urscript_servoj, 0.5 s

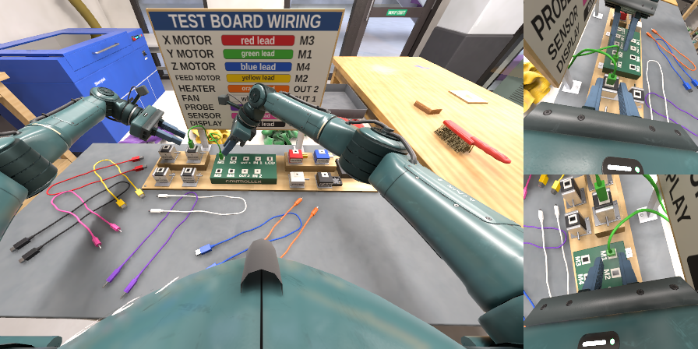R joints 78 -3 -74 42 97 -68 -51, 586 117 88, 0 58 -81, 100 -2 -1, 28. L joints 78 37 -77 33 136 -92 -96, 598 267 121, -2 -83 -56, -100 1 2, 28. Torso joints 421. Base. Head 0 47. Camera 109 0 469, 68 0 -73, 0 -100 0
servoj([1.3586, -0.0494, -1.3001, 0.7319, 1.7016, -1.1845, -0.8938]) # right
rq_move(191) # right
servoj([1.3651, 0.6399, -1.3513, 0.5799, 2.3673, -1.6000, -1.6756]) # left
rq_move(191) # left
set_torso([0.421])
set_base([0.000, 0.000, 0.0000])
set_head([-0.0009, 0.8200])

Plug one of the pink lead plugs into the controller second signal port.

servoj([1.4565, 0.0840, -1.3159, 1.0205, 1.7261, -1.2559, -0.6849]) # right
servoj([1.5141, 0.9422, -1.4417, 1.1240, 2.2714, -1.3760, -1.2692]) # left
set_base([0.000, 0.000, -0.0003])
set_head([0.0013, 0.8196])
